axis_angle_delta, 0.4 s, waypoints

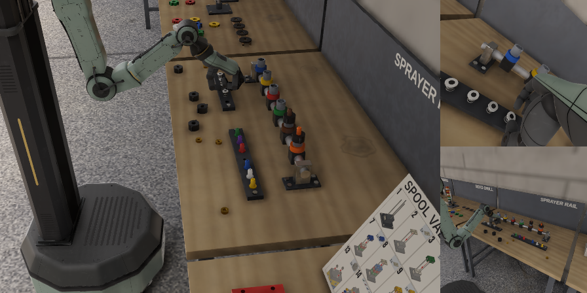R 557 34 834, 0 0 -100, 100 1 0, 14, tips 22 33 129, 23 79 131, 8 53 90, -13 48 80. Base. Camera 502 -1509 1685, 2 82 -58, 100 -3 -1

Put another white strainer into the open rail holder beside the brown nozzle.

position: 0.0 -0.1 -1.2; rotation: -0.09 -0.98 -0.20 0.1; gripper: 0.5; thumb: 0.0 0.5 0.0; index: 0.1 -0.9 0.0; middle: 0.0 0.0 0.0; ring: 0.0 0.0 0.0
